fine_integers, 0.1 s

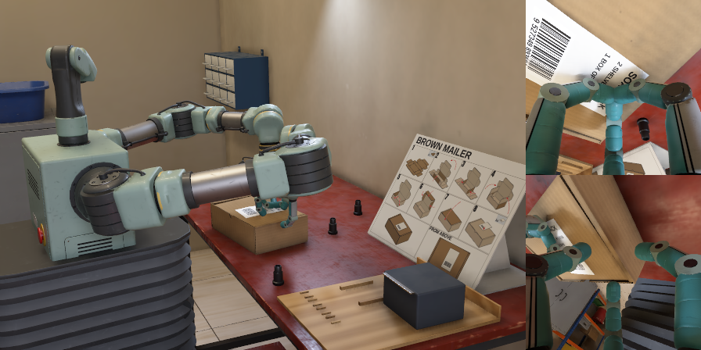R 494 -43 105, 3 50 -87, -83 -47 -30, 53, tips 0 -35 147, 30 17 147, -30 17 147. L 552 80 75, 1 -7 -100, 45 89 -6, 0, tips 0 7 132, 6 -2 133, -6 -2 133. Base. Camera -215 -1323 604, 45 85 -26, 88 -47 -3
49381,-4300,10512,-23300,12633,3067,5324,0,-3499,14656,2986,1709,14657,-2980,1730,14684,55243,7999,7523,7213,30301,-1105,0,0,716,13238,552,-242,13290,-564,-239,13314,0,0,0

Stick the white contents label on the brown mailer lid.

49424,-4302,9976,-23297,12639,3086,5337,0,-3520,14653,2905,1674,14649,-2896,1689,14675,55182,7923,7228,7251,30326,-1149,0,0,-50,12779,-453,366,12523,600,357,12486,6,-3,-2
